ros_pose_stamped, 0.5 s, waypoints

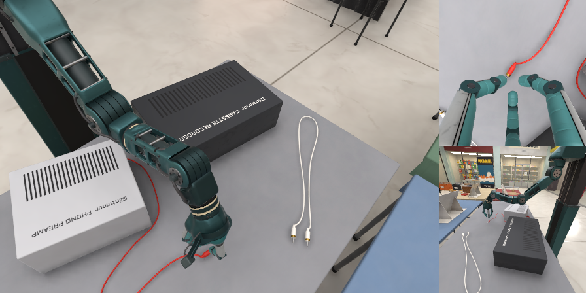R 667 47 876, 1 -1 -100, -99 14 -1, 24, tips 0 -21 153, 17 10 153, -17 10 153. Base. Camera 837 -123 1563, -42 45 -79, 68 73 6
pose: {position: {x: 0.6675, y: 0.0467, z: 0.8762}, orientation: {x: -0.656, y: 0.755, z: -0.007, w: 0.003}}
gripper: {position: 0.0238}
thumb: {thumb_x: 0.0000, thumb_y: -0.0205, thumb_z: 0.1529}
index: {index_x: 0.0173, index_y: 0.0100, index_z: 0.1528}
middle: {middle_x: -0.0174, middle_y: 0.0100, middle_z: 0.1529}
base: {forward: 0.0000, left: 0.0000, turn_left: 0.000}

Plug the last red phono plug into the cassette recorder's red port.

pose: {position: {x: 0.6678, y: 0.0482, z: 0.8680}, orientation: {x: -0.658, y: 0.753, z: 0.000, w: -0.001}}
thumb: {thumb_x: 0.0000, thumb_y: -0.0205, thumb_z: 0.1528}
index: {index_x: 0.0175, index_y: 0.0099, index_z: 0.1527}
middle: {middle_x: -0.0173, middle_y: 0.0104, middle_z: 0.1529}
